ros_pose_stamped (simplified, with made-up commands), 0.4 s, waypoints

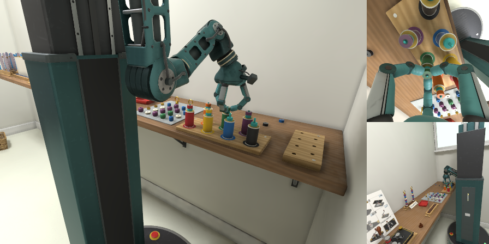R 164 295 76, 0 0 -100, -87 -49 0, 15, tips 0 -17 135, 12 7 136, -14 8 135. Base. Camera 373 -322 278, -49 80 -36, 85 53 3
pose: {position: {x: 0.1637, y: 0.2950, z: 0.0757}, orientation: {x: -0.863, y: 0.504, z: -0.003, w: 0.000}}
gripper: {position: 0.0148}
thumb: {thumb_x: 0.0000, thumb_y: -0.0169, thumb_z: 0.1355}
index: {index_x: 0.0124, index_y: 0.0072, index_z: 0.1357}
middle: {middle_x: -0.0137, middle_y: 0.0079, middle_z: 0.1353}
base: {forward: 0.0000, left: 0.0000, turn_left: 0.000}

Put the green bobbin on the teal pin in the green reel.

pose: {position: {x: 0.1637, y: 0.2950, z: 0.0756}, orientation: {x: -0.863, y: 0.504, z: -0.002, w: 0.001}}
gripper: {position: 0.0137}
thumb: {thumb_x: 0.0000, thumb_y: -0.0179, thumb_z: 0.1355}
index: {index_x: 0.0134, index_y: 0.0072, index_z: 0.1357}
middle: {middle_x: -0.0147, middle_y: 0.0079, middle_z: 0.1353}
